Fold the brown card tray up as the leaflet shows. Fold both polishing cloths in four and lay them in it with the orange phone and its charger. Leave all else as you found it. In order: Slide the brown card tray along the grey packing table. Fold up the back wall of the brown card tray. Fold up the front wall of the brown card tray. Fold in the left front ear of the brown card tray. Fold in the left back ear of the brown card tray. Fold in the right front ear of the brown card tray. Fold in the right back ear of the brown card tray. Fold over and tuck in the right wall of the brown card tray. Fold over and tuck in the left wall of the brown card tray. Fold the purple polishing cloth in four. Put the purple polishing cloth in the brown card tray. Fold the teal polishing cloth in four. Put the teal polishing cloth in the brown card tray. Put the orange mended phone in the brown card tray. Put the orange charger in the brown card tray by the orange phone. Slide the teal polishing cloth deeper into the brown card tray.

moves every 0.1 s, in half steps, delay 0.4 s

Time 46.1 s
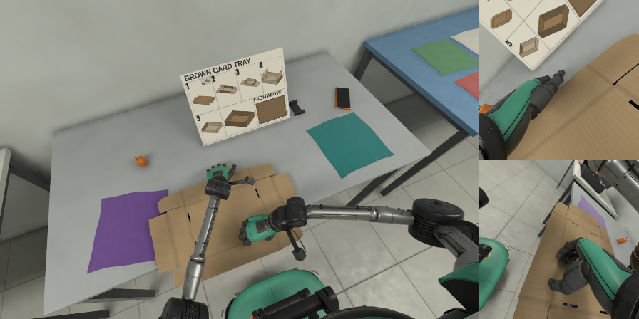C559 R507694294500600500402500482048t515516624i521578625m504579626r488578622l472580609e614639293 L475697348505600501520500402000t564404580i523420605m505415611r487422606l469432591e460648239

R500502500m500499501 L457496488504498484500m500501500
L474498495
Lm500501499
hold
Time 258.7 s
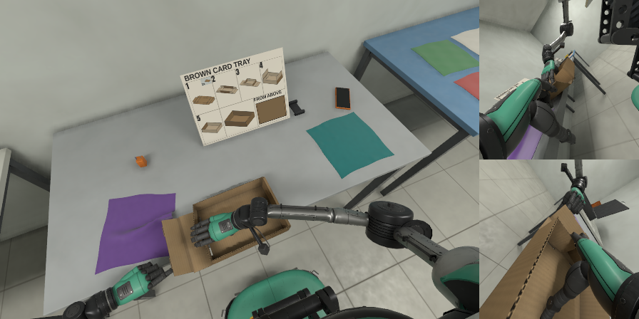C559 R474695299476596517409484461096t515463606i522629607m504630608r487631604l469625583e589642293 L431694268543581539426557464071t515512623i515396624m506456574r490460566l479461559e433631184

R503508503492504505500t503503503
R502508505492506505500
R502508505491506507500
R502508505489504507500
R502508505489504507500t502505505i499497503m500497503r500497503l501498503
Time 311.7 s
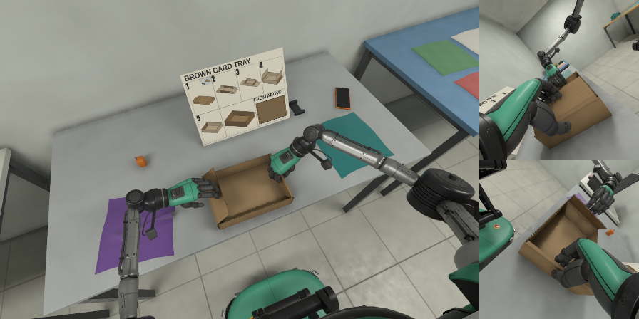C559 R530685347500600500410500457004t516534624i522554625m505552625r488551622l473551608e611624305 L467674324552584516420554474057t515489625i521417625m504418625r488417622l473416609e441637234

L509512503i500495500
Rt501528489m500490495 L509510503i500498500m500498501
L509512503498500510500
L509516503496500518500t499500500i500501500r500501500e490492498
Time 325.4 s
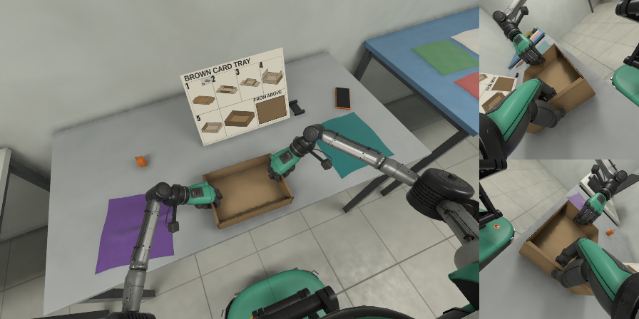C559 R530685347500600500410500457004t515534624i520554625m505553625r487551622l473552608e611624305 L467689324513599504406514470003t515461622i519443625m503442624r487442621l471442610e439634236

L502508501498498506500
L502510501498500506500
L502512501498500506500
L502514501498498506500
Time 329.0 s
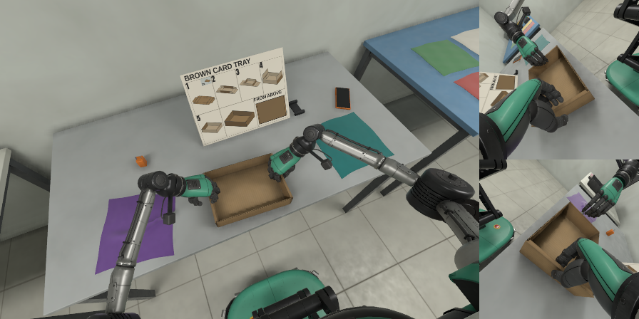C559 R530685347500600500410500457004t516534624i520554626m505552625r488550621l473552608e611624305 L464674322500600500405500469028t515475624i521432626m504432626r487431621l472429610e434627236

L493506506
L492508510
Ri499487494 L493508508
L496508505
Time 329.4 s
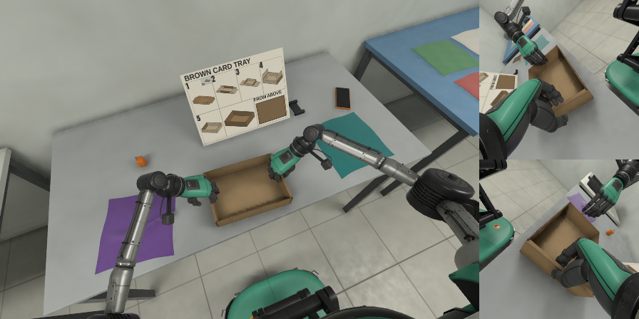C559 R530685347500600500410500457004t516534624i520554626m505552625r488550621l473552608e611624305 L463675323500600500405500469028t515475624i521432626m504432626r487431621l472429610e434627236

L499510502
Ri498488495m499491495 L500510500
L498512499i500499500
L498514499
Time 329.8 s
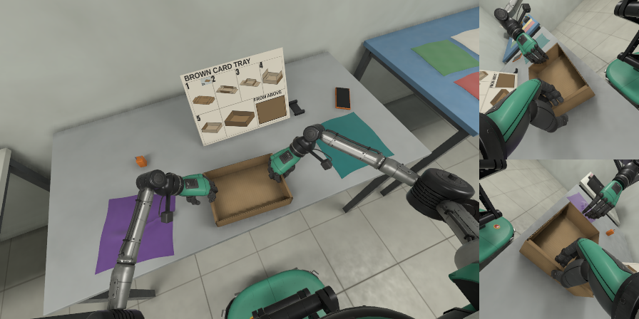C559 R530685347500600500410500457004t516534624i523554625m505552625r488550621l473552608e611624305 L462677324500600500405500469027t515475624i521432626m504432626r487431621l472429610e435627237

Rm501494497 L498518499i500498500m500499500
L498522499
L496524499i500497501
L496528499i500496502m500497501
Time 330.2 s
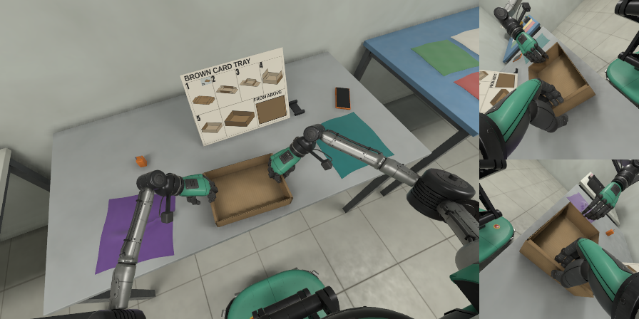C559 R530685347500600500410500457004t516534624i523554626m502552625r488550621l473552608e611624305 L462677324501600500405501469027t515475624i521433625m504433625r487431621l472429610e435627238

L496530499i500495502
L497532497m499496501
Li499494502
Li499493503m499495502
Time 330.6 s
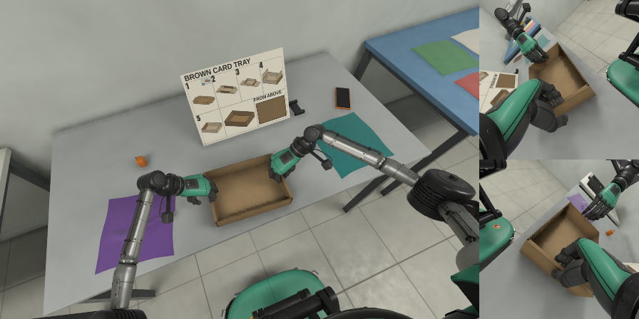C559 R531685347500600501410500457004t516534624i523554626m503552625r488550621l473552608e611624305 L462677325501600501405502469026t515475624i521434624m504434624r487431621l472429610e436628238

Ri497487495 Li499492503
hold
L494532498i500491503m500495502
Ri499485494
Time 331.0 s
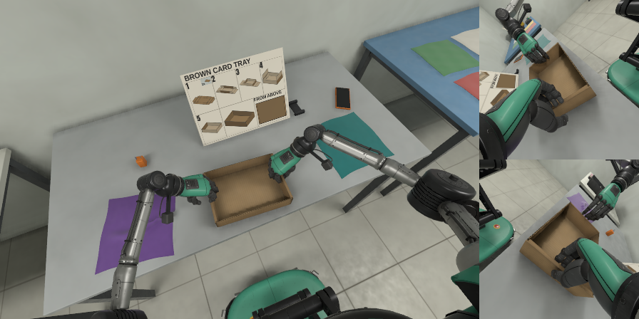C559 R531685347500600501410500457004t516534624i523554626m503552625r488550621l473552608e611624305 L462677325502600501405502469026t515475624i521435624m504433624r487431621l472429610e436628238

Rt499517494i500491496m501496498r500497499 L496530499
Rt500503499i500498499m500499499r500499500 L496526499i500491502
Rt500499500i499501500m500501500r500501500l500501500 L496522499i500490502
Rt500499500i499502500m500502500r500502500l500502500 L496516499
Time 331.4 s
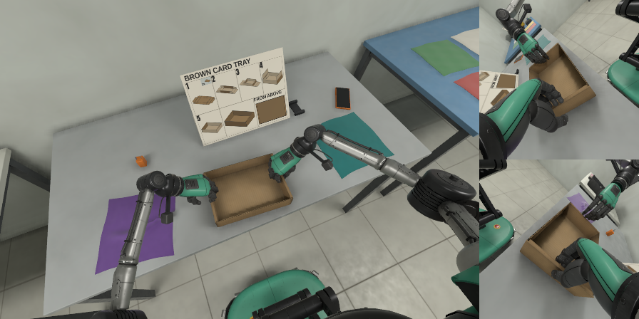C559 R531685346500600500410500457004t515535624i521554626m503552625r488550622l473552608e611624305 L462677324502600501405502469027t515475624i521434625m504432625r487431621l472429610e436628238

Rt500499500i500502500m500502500r500503500l500503500 L499510497m500498501
Rt500498500i500503500m500503500r500503500l500503500 L501502498
Rt499494499i500508500m500509500r501508499l500507500 L501496498m500500501
Rt499488499i500512500m500514500r501513500l499513501 L500490500i500494500m501501500
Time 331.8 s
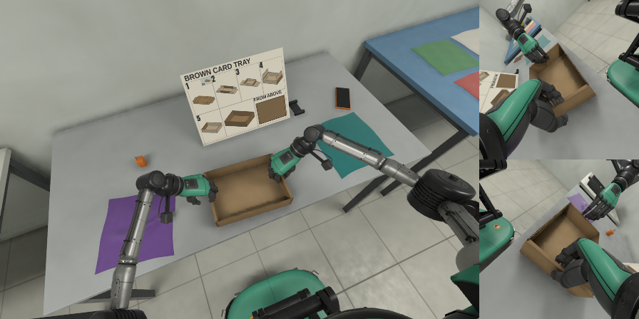C559 R531685346500600500410500457008t516532625i521556626m503554625r487551622l473553608e611624305 L462677324502600501405502469029t515475624i521432626m504429626r487431621l472429610e435628238

Rt499492500m501512500r500511500l499511501 L500484500i500504498m500502499
Rt500497500r500511500l500510501 L500484500i500507498m500503499
R500494500t500502500r499506500l500506500 L500486500t500503500i500503499m500499499r500497500l500497500
R499478502t500501500i500502499m500502500r500505500l500505500 L500486506500496500500
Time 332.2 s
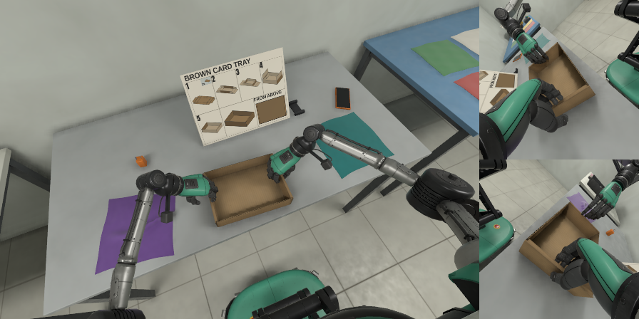C559 R530685347500600500410500457022t516526624i521563626m503562625r488559621l473561609e611624305 L462676324500600500405500469033t515475624i521424627m504429627r487431621l472429610e435627238

R499462504m500502500l500503500 L500484511500492500500i500499500
R499450504i500502500 L501482513500488500500
R499446504 L501480513500486500500
R499448504 L501480513500488500500
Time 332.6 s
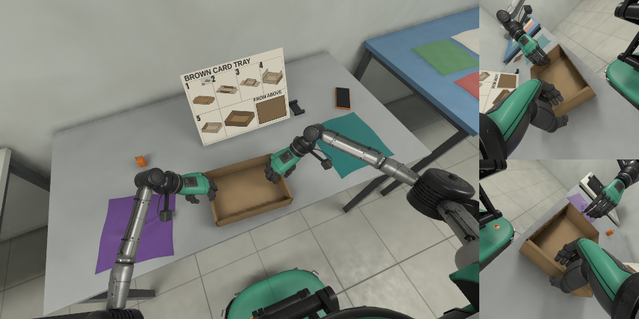C559 R530684347500600500410500457031t515523624i521569626m504570625r487570621l472572609e612623305 L462673325500600500405500468032t515476624i521429625m504429625r487429621l472427610e435626238

R499460504500502500500t500495500i500504500m500505500r500505500l500505500 L502484511500490500500t501505500i500496500m500496500r500496500l501495500
R498480506500510500500i500505500r500506500l500506500 L503492514500488500500i500495500m500495500r500495500
R497494508499518502500t500495500 L503498516500486500500
R497500509499522502500 L504500518500484500500t500502500
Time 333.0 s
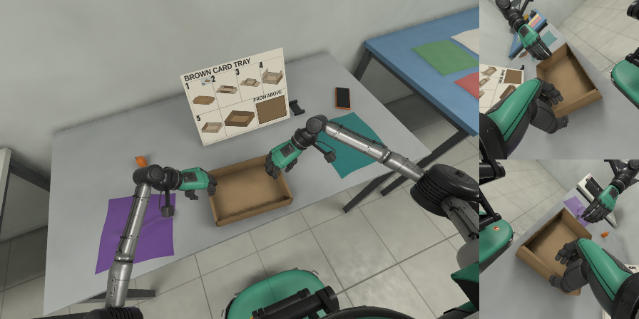C559 R530672348500600501409501457034t515523624i521571626m504571625r488571621l472573610e613620307 L462669328500600500409500459034t515477624i521429625m504428625r487428621l472426610e434625239

R498500512500524500500 L506500519501484498500
R496498511500528500500 L505500521503482499500
R495498513500530500500 L504500523502480501500
R495498513502532501500e518494498 L505500525502478501500
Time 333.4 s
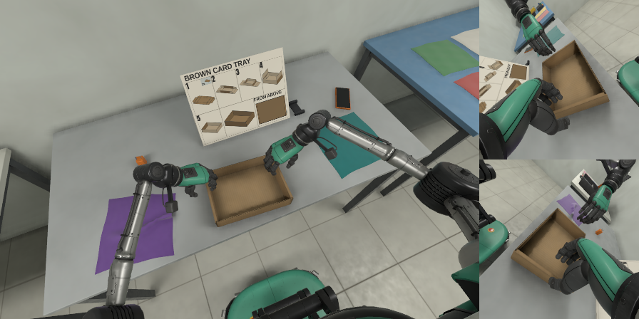C559 R529671350500600500405500469044t515518624i521576626m504576625r488577622l472579610e614619306 L463668331500600499413500450043t515482624i521424625m504424625r487423621l473422610e435625240

R494498515502534501500 L507500528500478500500e503496510
R496498516501536503500 L507500528500476500500
R496498516499538502500 L506498530502474501500
R494498515500538500500 L508500531502474501500
